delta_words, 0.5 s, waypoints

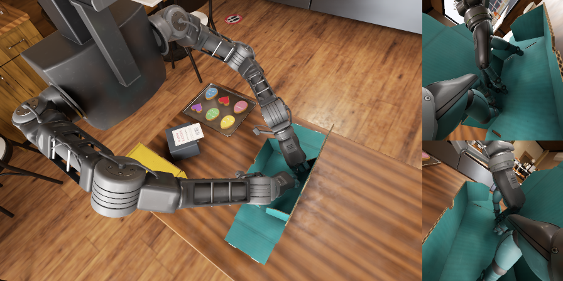R 117 823 332, 2 100 0, 81 -2 58, 96, tips 15 -13 123, 21 106 124, 4 107 126, -13 107 122. L 195 808 404, 37 93 -7, -15 14 98, 0, tips 15 -38 123, 21 -50 125, 2 -50 125, -13 -50 121. Base. Camera 839, -12 82 56, 99 14 0

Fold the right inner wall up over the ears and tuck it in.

R left 8 up 25 near 3 tipnear 1 tipleft 3 close 22t500519502i500486501m500487500r500488500 L right 2 down 8 away 6 tipaway 0t508466481i498522489m502511495r502505497 B500500500
